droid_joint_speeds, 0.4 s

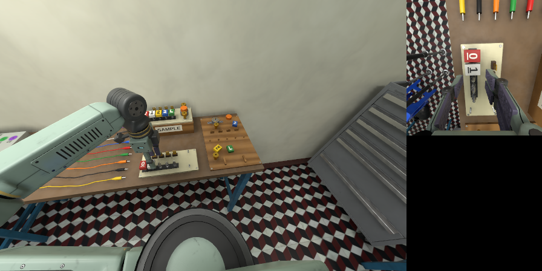R joints -91 102 76 129 72 93 -129, 548 146 74, 0 0 -100, 100 -1 0, 46. Torso joints 594. Base. Head -7 47. Camera 235 -9 516, 68 -8 -73, -12 -99 0

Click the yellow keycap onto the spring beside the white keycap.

[0.67, 0.05, 0.00, 0.00, -0.03, -0.04, 0.11, 0.61, 0.001, 0.000, 0.000, 0.000, 0.00, 0.00]
